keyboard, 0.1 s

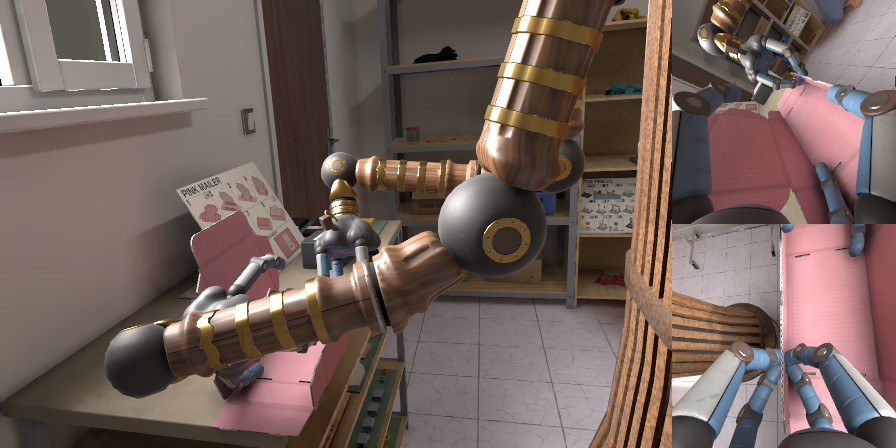R 1 408 925, 2 85 -52, -44 47 76, 4, tips 0 -13 175, 11 0 174, 2 11 175, -10 -1 174. L -144 353 781, 35 26 90, 89 20 -41, 162, tips 0 91 178, 90 0 179, 0 -91 179, -90 0 179. Base. Camera 454, -2 25 97, 100 8 0

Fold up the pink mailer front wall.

R> a4 f1 w1 k1 l4 x4 L> d3 f1 s1 j2 z7 thumb 0 2 0 index 2 0 0 middle 0 -3 0 ring -2 0 -1
